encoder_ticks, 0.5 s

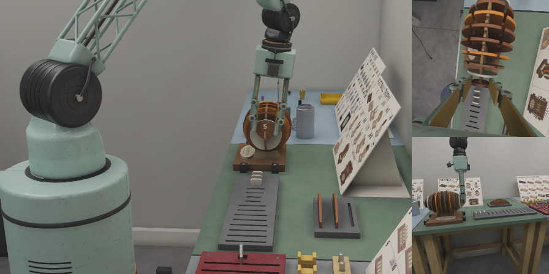R joints 40 40 107 9 38 -47, 597 -433 141, -1 13 -99, -1 -99 -13, 53. Torso joints 230. Base. Camera -1321 -517 700, 95 13 -29, 13 -99 -3
2504,2505,3269,2152,2484,1514,53,230,0,0,2048

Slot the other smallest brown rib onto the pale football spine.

2504,2522,3276,2157,2456,1508,43,230,0,0,2048
